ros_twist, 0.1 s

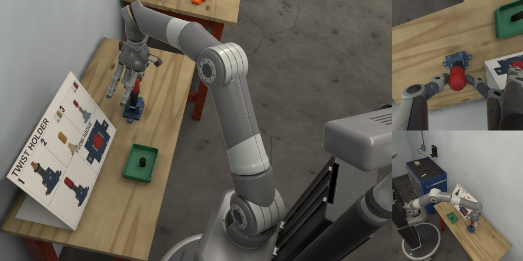R 615 -357 966, 0 0 -100, 11 99 0, 31, tips 0 -29 175, 30 115 165, 0 25 177, -30 112 167. Base. Camera 172 522 1917, 12 -63 -77, -92 -37 15

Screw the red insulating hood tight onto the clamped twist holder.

twist: {linear: {x: 0.000, y: 0.000, z: 0.000}, angular: {x: 0.00, y: 0.00, z: -2.01}}
gripper: {position: 0.016}
thumb: {thumb_x: 0.000, thumb_y: 0.000, thumb_z: 0.000}
index: {index_x: 0.000, index_y: -0.012, index_z: 0.006}
middle: {middle_x: 0.000, middle_y: 0.000, middle_z: 0.000}
ring: {ring_x: 0.000, ring_y: -0.012, ring_z: 0.007}
cmd_vel: {linear: {x: 0.000, y: 0.000}, angular: {z: 0.00}}
